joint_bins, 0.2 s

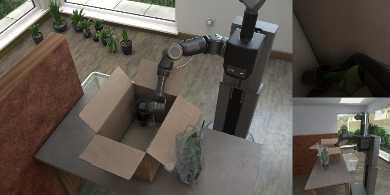R joints 104 43 32 73 79 85 -78, 454 -421 130, -46 -19 -87, 19 -98 12, 42, tips 17 23 113, 25 86 113, 7 77 114, -11 77 111, -28 78 98. Torso joints 836. Camera 1331 259 1416, -56 -40 -73, -52 85 -7

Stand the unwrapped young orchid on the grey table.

141 131 127 135 128 136 124 85 128 128 128 128 128 128 128 128 128 128 128 128 128 128 128 128
